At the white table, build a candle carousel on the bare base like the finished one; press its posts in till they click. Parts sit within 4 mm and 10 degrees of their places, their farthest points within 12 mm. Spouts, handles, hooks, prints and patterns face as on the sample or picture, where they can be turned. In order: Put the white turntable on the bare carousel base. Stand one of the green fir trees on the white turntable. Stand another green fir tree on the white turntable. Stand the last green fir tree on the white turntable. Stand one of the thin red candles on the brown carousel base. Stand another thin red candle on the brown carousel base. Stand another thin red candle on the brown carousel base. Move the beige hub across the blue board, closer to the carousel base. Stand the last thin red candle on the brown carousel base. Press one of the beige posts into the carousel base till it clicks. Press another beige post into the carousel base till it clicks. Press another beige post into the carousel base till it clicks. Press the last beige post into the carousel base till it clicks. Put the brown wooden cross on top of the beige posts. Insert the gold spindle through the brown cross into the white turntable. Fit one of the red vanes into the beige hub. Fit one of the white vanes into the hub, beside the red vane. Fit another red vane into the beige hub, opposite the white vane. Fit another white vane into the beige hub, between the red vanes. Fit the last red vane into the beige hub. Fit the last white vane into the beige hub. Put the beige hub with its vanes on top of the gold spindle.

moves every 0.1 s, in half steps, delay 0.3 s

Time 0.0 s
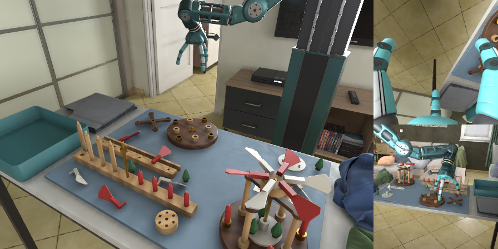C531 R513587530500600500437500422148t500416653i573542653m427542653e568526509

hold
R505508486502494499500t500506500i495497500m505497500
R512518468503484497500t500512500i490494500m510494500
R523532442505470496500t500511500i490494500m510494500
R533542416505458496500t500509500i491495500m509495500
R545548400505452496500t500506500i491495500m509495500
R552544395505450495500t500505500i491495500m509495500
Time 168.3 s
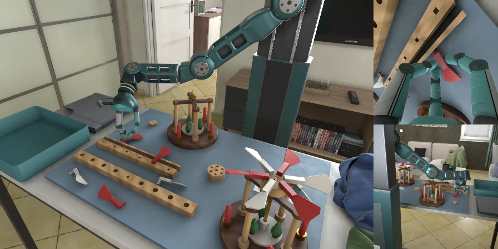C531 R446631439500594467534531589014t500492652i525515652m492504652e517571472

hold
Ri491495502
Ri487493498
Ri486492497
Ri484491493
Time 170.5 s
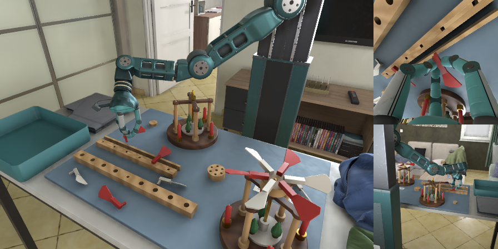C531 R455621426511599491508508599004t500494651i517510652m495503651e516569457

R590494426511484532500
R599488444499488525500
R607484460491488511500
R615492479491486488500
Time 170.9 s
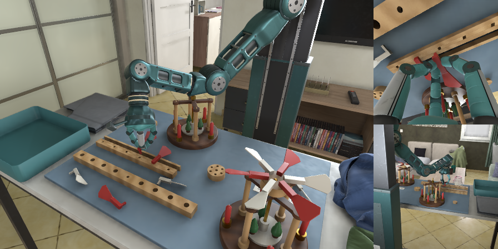C531 R472621407493599513489486598004t500494651i517510652m495503651e533582444

R619502494496482472500
R621512504503484474500
R623518510508488485500
R622520512506494498500
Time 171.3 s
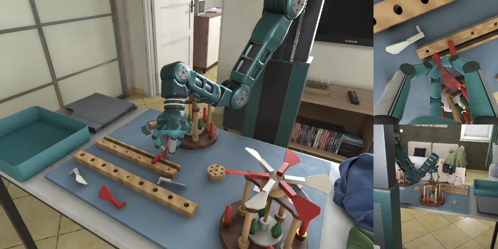C531 R496619400490599508479490597004t500494651i517510652m495503651e547591446

R613520511499500504500
R587516507493506506500
R557512505493506504500
R528506503494504502500
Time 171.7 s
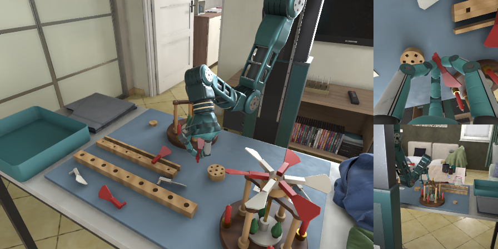C531 R522622402496599511471488595004t500494651i517510652m495503651e563598452

hold
hold
hold
R500506500494498500500
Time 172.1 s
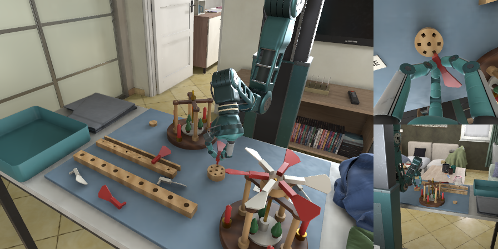C531 R532624403493600507475492597004t500494651i517510652m495503651e570600457

R501510502486496502500
R501508502488498501500
R501506502
R500508500
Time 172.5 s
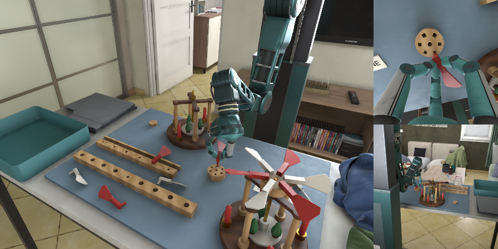C531 R532625403493600503474495597004t500494651i517510652m495503651e572601459

R500512500
hold
hold
hold
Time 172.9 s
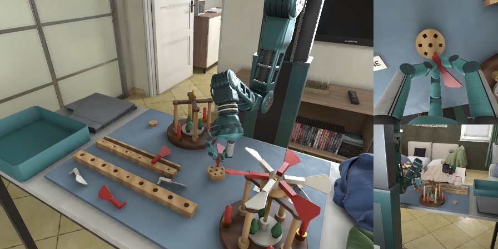C531 R532627403493600499474499596004t500494651i517510652m495503651e573601461

R499506498506500498500
R498508494512500497500
R498508494514500496500m535480464
R498506494512500497500
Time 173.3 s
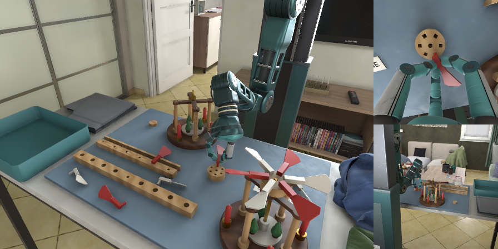C531 R532627403493600500474499596004t500494651i517510652m495503651e573601460

hold
hold
hold
Ri494496494
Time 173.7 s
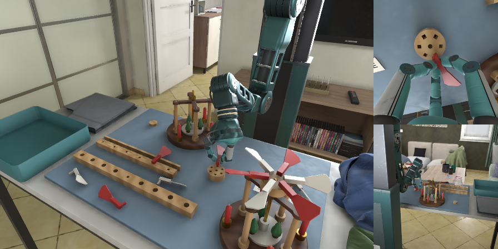C531 R532628402495600508474491596004t500495651i517510652m495503651e570600457

Ri508505498
Ri508505498
Ri509505498
Ri510506500
R500500500i504503502
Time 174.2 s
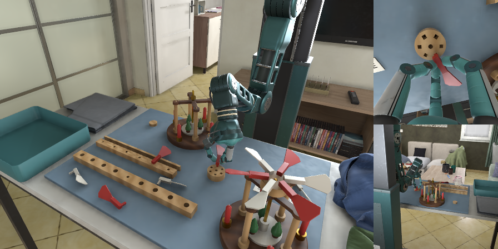C531 R532628402495600508474491596007t500495651i521512651m495503651e570600457

Ri500500502
hold
hold
hold
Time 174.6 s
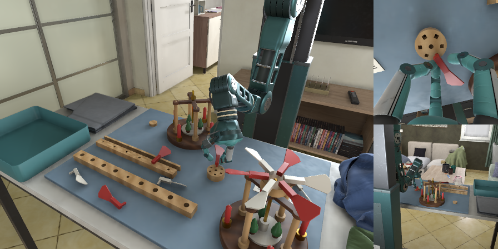C531 R532628402495600508474491596014t500495651i530517651m495503651e570600457

R500488500t500500502i497498501m501500502
R502478499
R502476499t500500501i496498500m500500501
R500482500t500501499i495497500
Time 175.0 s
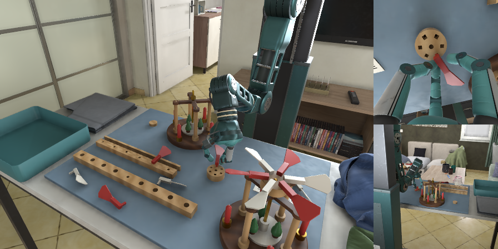C531 R532628402495600508474491596012t500495651i527516652m495503651e570600457

R491490498497502497500i495497500
R482496497492502494500
R476500494490502492500i495497500
R478502494490500494500i495497500
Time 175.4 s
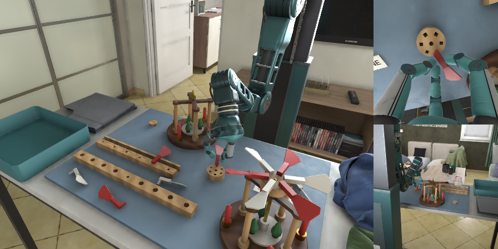C531 R532624402495600508474491596012t500492653i523513653m493504654e568600455

R487502497493500498500i495497500
Ri495497500
Ri495497500
Rt500500499i495497500
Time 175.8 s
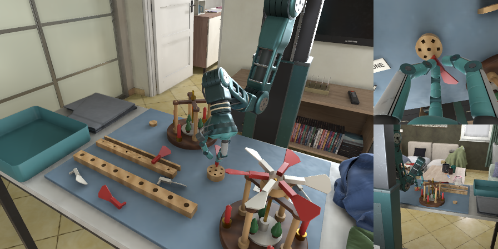C531 R528624401500600501474499597008t500492653i517510653m493504654e566599455

Ri495497499
R499502498499496498500t500500499i495497499
R501506498499492498500t500499500i495497500m502499499
R502512499
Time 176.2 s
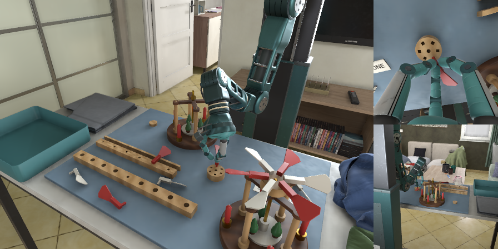C531 R528624401499600500474500597004t500492653i512507653m493504654e566599455

R500520500500496500500i495497500
R499526498t500504498i494497497m505497497
R497530497t500507496i491495494m509495495
R497532497t500517490i479488483m522487485
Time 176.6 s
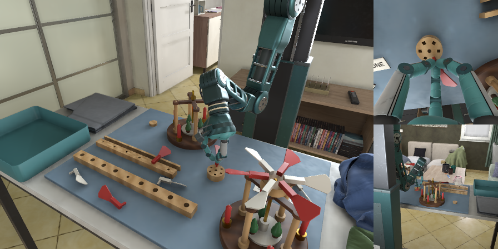C531 R528625401500600500471500596001t500490653i508505653m494503653e566599455

R497534497t500528481i467481469m534481470
R498532499t500531477i464479462m537479464
Ri464479463m536479465
Rt500530478i465480464
